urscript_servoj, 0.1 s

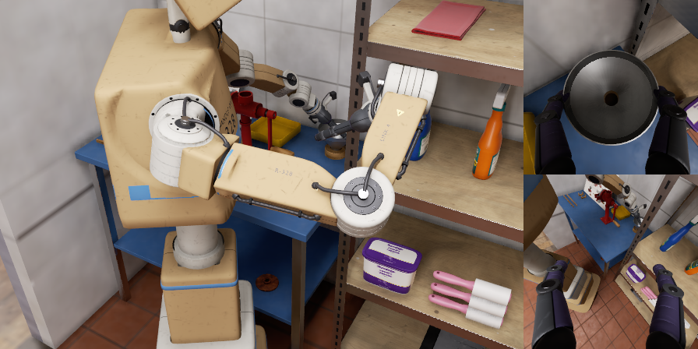R joints 78 26 -48 98 -84 21 148, 356 -29 505, -18 76 -63, 96 28 7, 126, tips 0 -74 146, 0 74 147. L joints 20 41 -11 38 -20 -15 140, 456 645 98, 58 27 -76, 44 -90 1, 126, tips 0 73 146, 0 -72 146. Torso joints 712. Base. Camera 119 -1039 1104, 3 82 -57, 100 -6 -2
servoj([1.3606, 0.4541, -0.8365, 1.7075, -1.4603, 0.3683, 2.5747]) # right
rq_move(0) # right
set_thumb([0.000, -0.074, 0.146]) # right
set_index([0.000, 0.074, 0.147]) # right
servoj([0.3406, 0.7240, -0.1944, 0.6717, -0.3523, -0.2538, 2.4426]) # left
rq_move(0) # left
set_thumb([0.000, 0.073, 0.146]) # left
set_index([0.000, -0.072, 0.146]) # left
set_torso([0.712])
set_base([0.000, 0.000, 0.0000])

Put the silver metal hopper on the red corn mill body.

servoj([1.3596, 0.4557, -0.8350, 1.7110, -1.4603, 0.3686, 2.5763]) # right
servoj([0.2646, 0.7706, -0.1420, 0.8466, -0.3968, -0.3501, 2.5071]) # left
rq_move(26) # left
set_thumb([0.000, 0.054, 0.151]) # left
set_index([0.000, -0.043, 0.151]) # left
set_base([0.000, 0.000, 0.0001])
